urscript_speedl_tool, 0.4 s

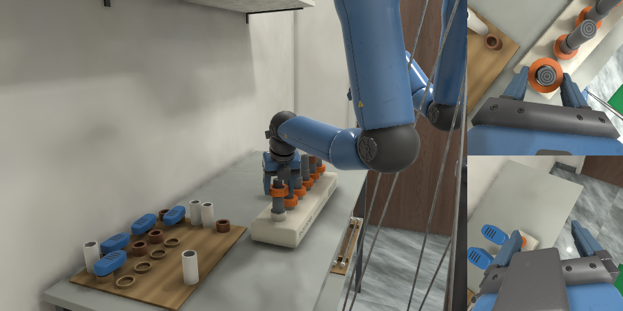R 476 172 1398, -14 71 69, 98 0 19, 94. L 111 378 1002, -3 89 45, 100 0 8, 59. Base. Camera 542, -1 27 96, 100 5 0

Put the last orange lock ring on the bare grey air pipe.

speedl(in_tool([0.000, 0.000, 0.000, 0.00, 0.00, 0.00]), a=5) # right
rq_move(0) # right
speedl(in_tool([-0.036, 0.000, 0.074, 0.00, 0.00, 0.00]), a=5) # left
rq_move(118) # left
set_base([0.000, 0.000, 0.000])
